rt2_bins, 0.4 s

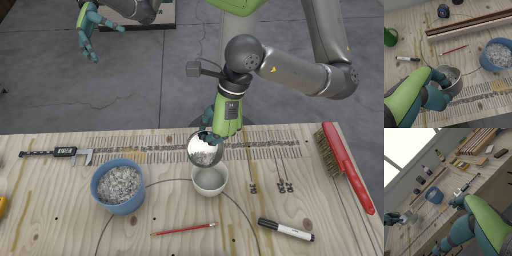R 528 -114 222, -9 92 -38, 96 -1 -26, 96, tips 15 -12 123, 21 106 124, 4 106 125, -13 107 122, -28 104 102. L 555 274 159, 3 -54 -84, -55 -72 44, 0, tips 16 -43 121, 23 -56 124, 9 -55 123, -10 -43 56, -22 -42 51. Camera 852 516 696, -43 -40 -81, -66 75 -3

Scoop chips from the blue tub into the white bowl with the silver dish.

0 128 128 128 128 128 128 0 128 128 128 128 128 128 128 128 128 128 128 128 128 128 128 128 128 128 128 128 128 255 128 128 128 128 128 128 128 127 129 128 128 128 128 128 128
